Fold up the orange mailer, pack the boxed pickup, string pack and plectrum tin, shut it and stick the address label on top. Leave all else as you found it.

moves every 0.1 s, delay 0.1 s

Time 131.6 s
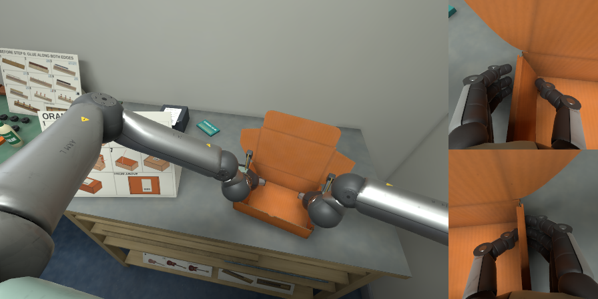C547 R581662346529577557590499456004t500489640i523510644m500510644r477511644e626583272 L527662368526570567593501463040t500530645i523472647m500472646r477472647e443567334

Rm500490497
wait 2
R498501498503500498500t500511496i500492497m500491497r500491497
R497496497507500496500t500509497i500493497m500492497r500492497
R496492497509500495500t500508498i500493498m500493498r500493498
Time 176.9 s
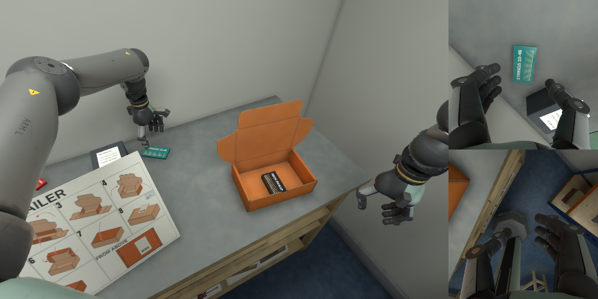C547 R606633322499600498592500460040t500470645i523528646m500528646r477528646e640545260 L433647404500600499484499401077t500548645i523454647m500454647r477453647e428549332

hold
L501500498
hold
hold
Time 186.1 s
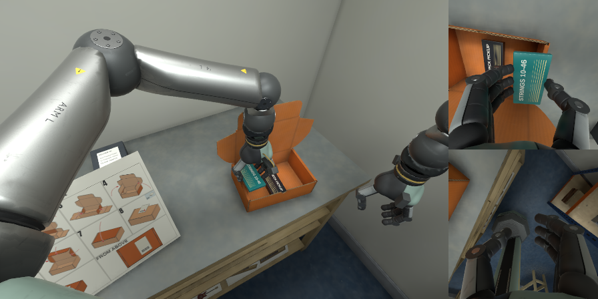C547 R606634322499600498592500460040t500470645i523528646m500528646r477528646e640545261 L531640356504600502407505463051t500546644i523476646m500477647r477477647e462540333

L542505517499505503500e571508475
L526501512e548502479
L509497505e518500491
Le504502498
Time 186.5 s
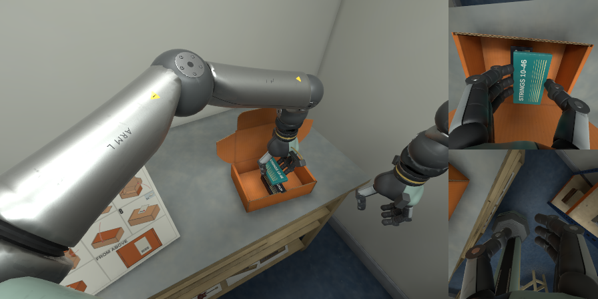C547 R605634322499600498592500460040t500470645i523528646m500528646r477528646e639545261 L548642362500600499405499469051t500546644i523476646m500477647r477477647e488543325

hold
L497500499501500500500
hold
hold
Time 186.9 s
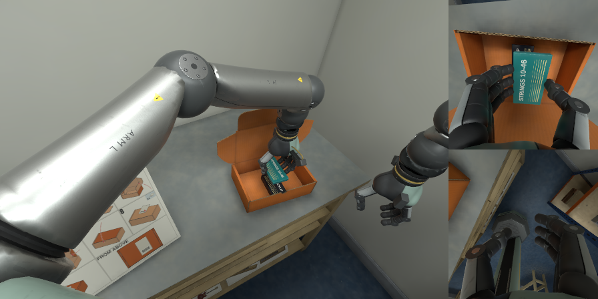C547 R606634322499600498592500461040t500470645i523528646m500528646r477528646e640546261 L548643363500600500405500468051t500546644i523476646m500477647r477477647e489544325

hold
hold
L496498500
L496498500
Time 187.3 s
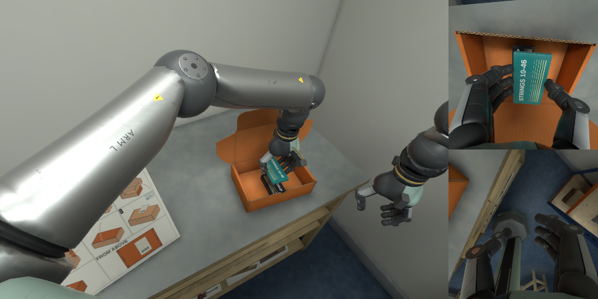C547 R606635322499600498592500460040t500470645i523528646m500528646r477528646e639546261 L548643363500600500405500468051t500546644i523476646m500477647r477477647e488543325

hold
hold
L504515500
L508531502
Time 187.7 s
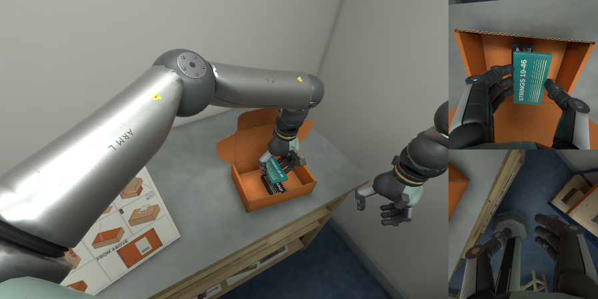C547 R606634322499600498592500461040t500470645i523528646m500528646r477528646e639546261 L548643363500600500405500468051t500546644i523476646m500477647r477477647e488543325

L506537501
L501531500
L498524499
L497516499t500478498i500511498m500511497r500512497
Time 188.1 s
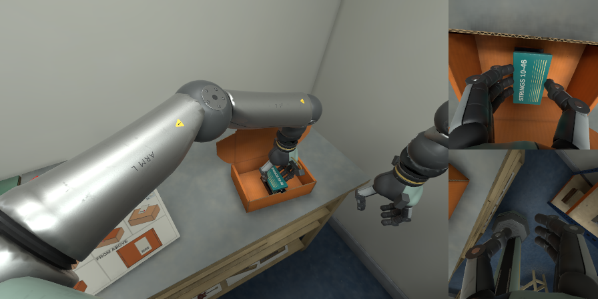C547 R606635322499600498592500460040t500470645i523528646m500528646r477528646e639546261 L550657364500600500405500468051t500546644i523476646m500477647r477477647e495555321

L498507498t500492500i500504499m500504499r500504499
Lt500501500i500500499m500499500r500499500
Li500499500
Li500499500m500499500r500499500
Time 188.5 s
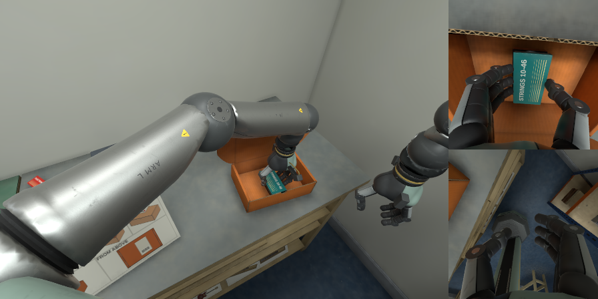C547 R606634322499600498592500461040t500470645i523528646m500528646r477528646e639546261 L550662364500600500405500468054t500547645i523476647m500476647r477476647e496558320

Lt500500499i500499500
Lt500502500i500497500m500497500r500497500
Lt500506500i500491499m500491499r500491499
Lt500508501i500487500m500486500r500487500
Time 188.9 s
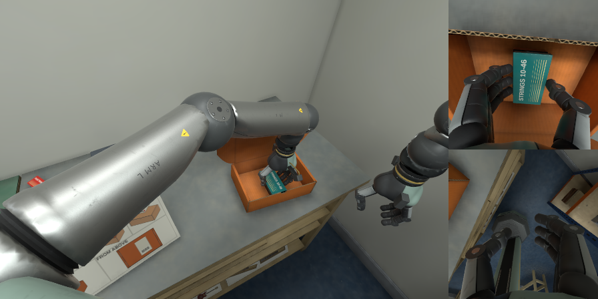C547 R606634322499600498592500460040t500470645i523528646m500528646r477528646e639546261 L550662364500600500405500468057t500549644i523474647m500474647r477474647e496558320

Lt500505501i500486500m500486500r500486500
Lt500501500m500490500r500489500
Lt500498500
Lt500496500
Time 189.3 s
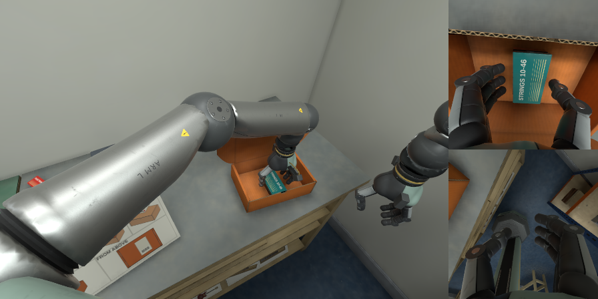C547 R606634322499600498592500460040t500470645i523528646m500528646r477528646e639546261 L550662364500600500405500468077t500555645i523460647m500460647r477460647e496558320

hold
Lt500496500i500499500m500499500
Lt500496500
hold
L497495498t500497500
L494476498t500497500
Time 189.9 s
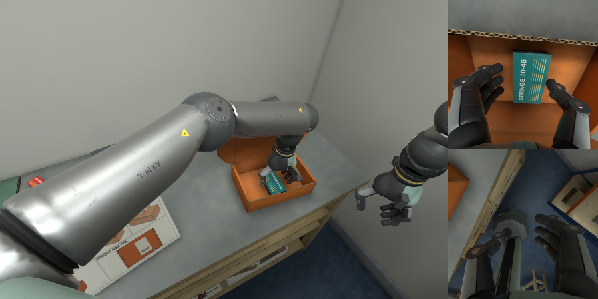C547 R606634322499600498592500460040t500470645i523528646m500528646r477528646e639546261 L550662364500600500405500468074t500549645i523457646m500457647r477457647e496558320

L490457497t500496500
L482451495501500500500
L474457491502501499500t500498500i500502500m500502500r500502500e464463515
L463467490503501499500t500496500i500505500m500505500r500505500e450467516
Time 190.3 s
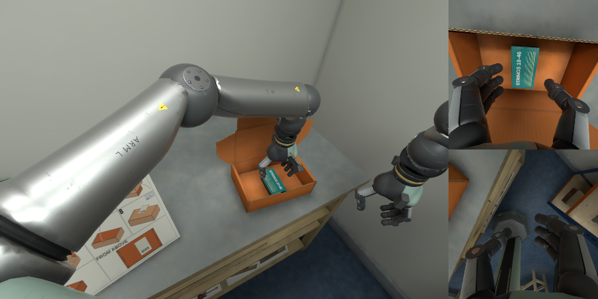C547 R605635322499600498592500460040t500470645i523528646m500528646r477528646e639546261 L547647363500600501405500468071t500546645i523457646m500457647r477457647e487547326

L453476488504500499500t500495500e443475514
L449480488504500498500t500495500i500503500e442479510
L448482487503500498500t500497500
L449483487502499499500t500492500i500505500m500504500r500504500
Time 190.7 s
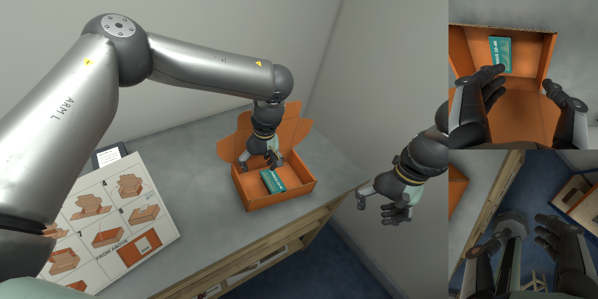C547 R606634322499600498592500460040t500470645i523528646m500528646r477528646e639545261 L529634359503600508405505469063t500542645i523461646m500461647r477461647e461533332

L449485488501498499500t500499500i500501500m500501500r500501500
L448487489501498499500m500499500
L446489490500497500500t500501500i500498500r500499500e451493491
L446491491498496500500t500501500m500499500r500499500e453494488
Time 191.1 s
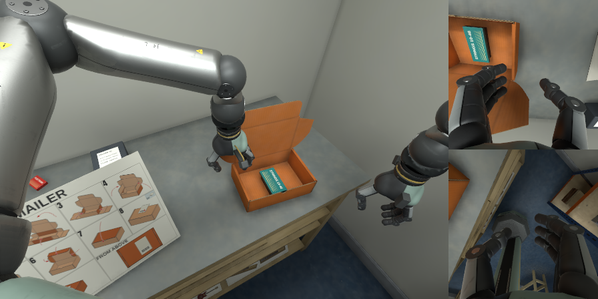C547 R606634322499600498592500460040t500470645i523528646m500528646r477528646e640545261 L506628354505599511406508467058t500539645i523463646m500463647r477463647e436528331

L447493494496496500500e453499486
L446495501494496499500e455503484
L448496509494496498500e460504483
L455494521495497497500
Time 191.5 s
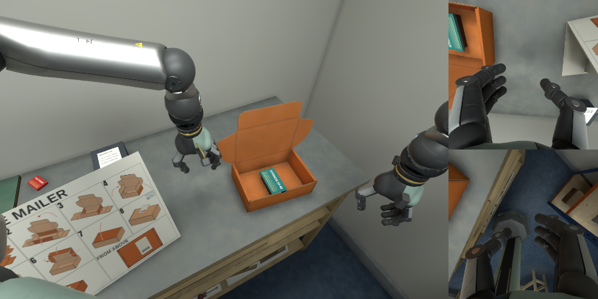C547 R606634322499600498592500460040t500470645i523528646m500528646r477528646e640546261 L483625352505600506408507461059t500539645i523462646m500462647r477463647e414527324

L460492531496498496500
L459495532498494497500
L456501527499489498500
L453506519499484500500e486507492
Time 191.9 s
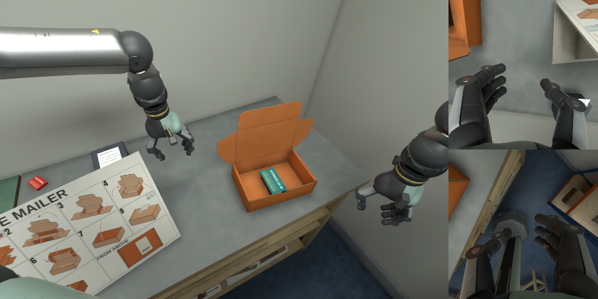C547 R606634322499600498592500460040t500470645i523528646m500528646r477528646e640545261 L464623364510599501411510455059t500539645i523462646m500462647r477463647e402530318

L450509513498481502500e486506491
L449511509498479503500e485510491
L449514506498478503500e487510492
L449514504499478504500e488508492
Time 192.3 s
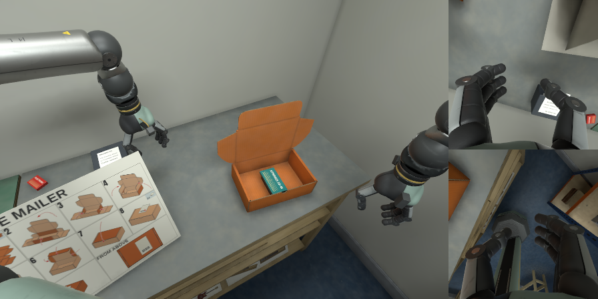C547 R606634322499600498592500460040t500470645i523528646m500528646r477528646e640545261 L442627371509600501427507432059t500539645i523462646m500462647r477463647e394533313

L449514502499478505500e489508492
L449515500499478505500
L453514499499479504500
L472508498500487503500
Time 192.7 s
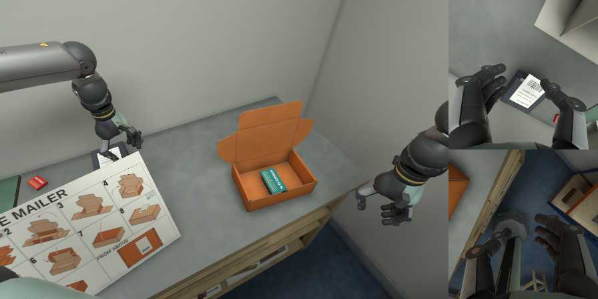C547 R606634322499600498592500460040t500470645i523528646m500528646r477528646e640545261 L419633373502600500453501412059t500539645i523462646m500462647r477463647e388537309

L492502498
L501499499
L502498499500500500500
hold
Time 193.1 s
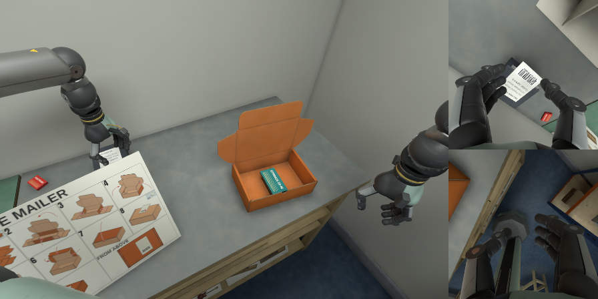C547 R606634322499600498592500460040t500470645i523528646m500528646r477528646e640545261 L412636372500600500464500407059t500539645i523462646m500462647r477463647e386539307

B499501500
B494506496
B485516489
B475526481
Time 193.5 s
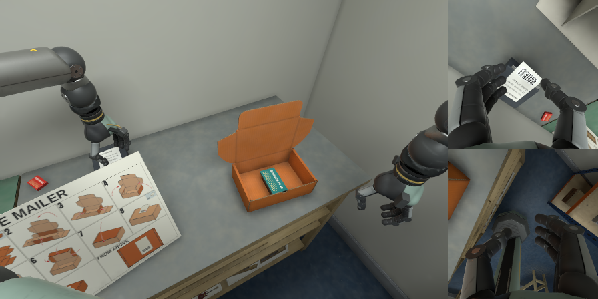C547 R606634322499600497592500461040t500470645i523528646m500528646r477528646e639545260 L412636372500600500464500407059t500539645i523462646m500462647r477463647e386539307

B467535475
B463540473
B462542472
B464538474
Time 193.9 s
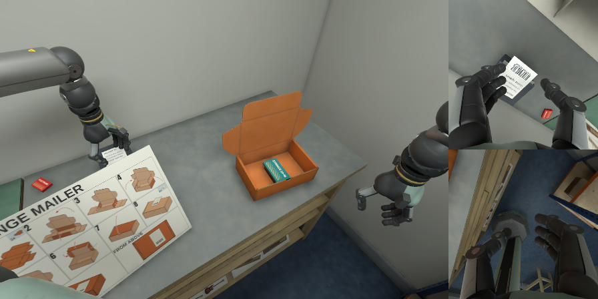C547 R606634321499600498592500461040t500470645i523528646m500528646r477528646e640545261 L412635372500600500464500407059t500539645i523462646m500462647r477463647e385539307

B470532478
B479523484
B490511491
hold
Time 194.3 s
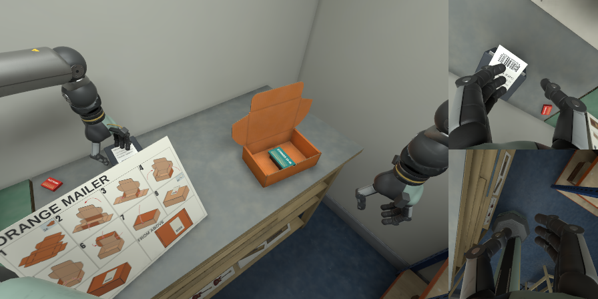C547 R607633323499600498592500460040t500470645i523528646m500528646r477528646e642546262 L413636373500600500464500407059t500539645i523462646m500462647r477463647e389539309

hold
L502499499
hold
hold
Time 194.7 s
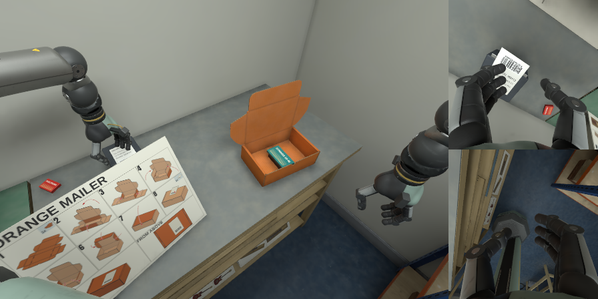C547 R606635322499600497592500460040t500470645i523528646m500528646r477528646e639545261 L412636372500600500464500407059t500539645i523462646m500462647r477463647e386539307

hold
hold
hold
hold
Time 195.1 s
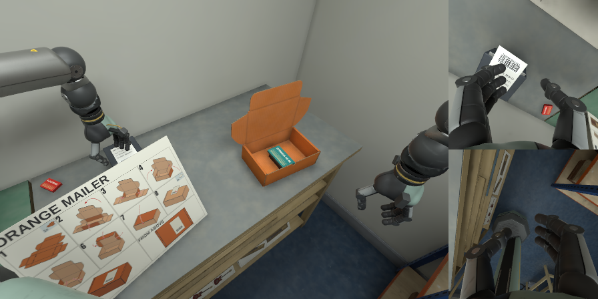C547 R606634322499600498592500460040t500470645i523528646m500528646r477528646e641545261 L412636372500600500464500407059t500539645i523462646m500462647r477463647e387539308

L497499498
L476502495
L455506492501500500500
L446509491
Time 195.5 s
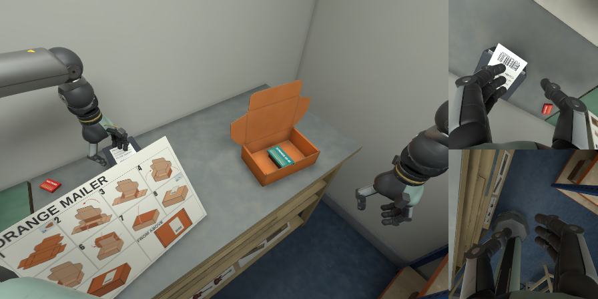C547 R606634322499600498592500460040t500470645i523528646m500528646r477528646e640545261 L408636372500600500464500407059t500539645i523462646m500462647r477463647e384540306

L447508492
L449508492500501500500
L451508492
L450508491
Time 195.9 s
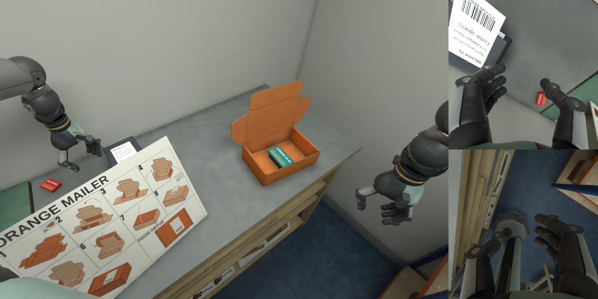C547 R606634322499600498592500460040t500470645i523528646m500528646r477528646e640545261 L385640369501600501463501407059t500539645i523462646m500462647r477463647e379544299

L449507491
L449507491
L450508491
L450507492e508514511
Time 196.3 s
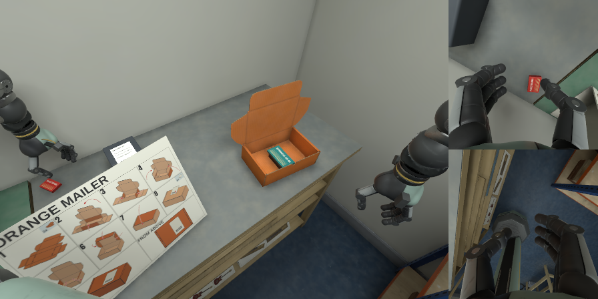C547 R606634322499600498592500460040t500470645i523528646m500528646r477528646e640545261 L362644365501600500463501407059t500539645i523462646m500462647r477463647e377547297

L454507492
L473505494500499500500
hold
L501498499
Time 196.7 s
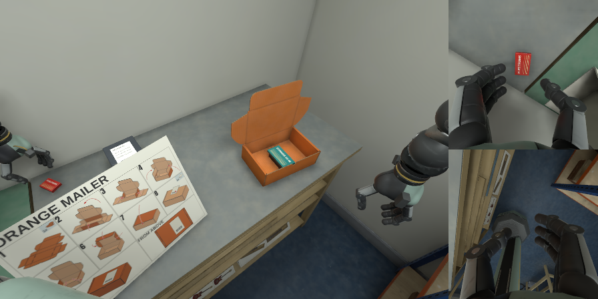C547 R606634322499600498592500460040t500470645i523528646m500528646r477528646e641545261 L343648362501600500463501407059t500539645i523462646m500462647r477463647e380552301

hold
L501501498
L501518500
L501536501500501500500
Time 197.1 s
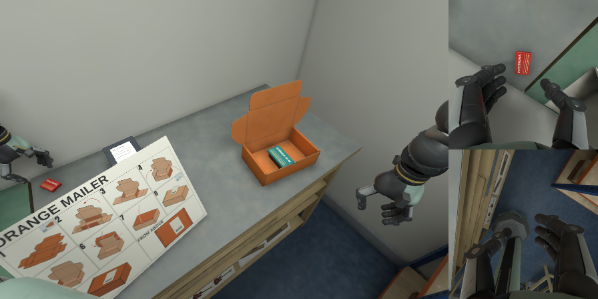C547 R606634322499600498592500460040t500470645i523528646m500528646r477528646e640545261 L343648362501600501464501407059t500539645i523462646m500462647r477463647e380552301

L501540500
L501535500
L501525499
L501517498
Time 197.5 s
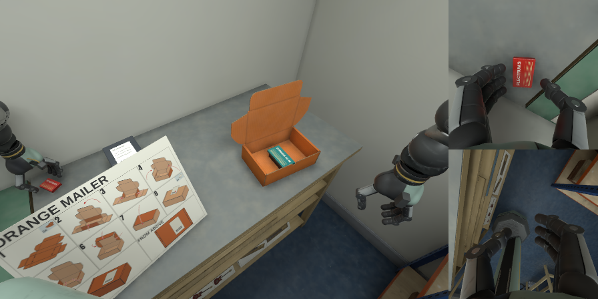C547 R606634322499600498592500461040t500470645i523528646m500528646r477528646e640545261 L343664363501600500463500407059t500539645i523462646m500462647r477463647e385562306

L501507498
hold
hold
L501507498
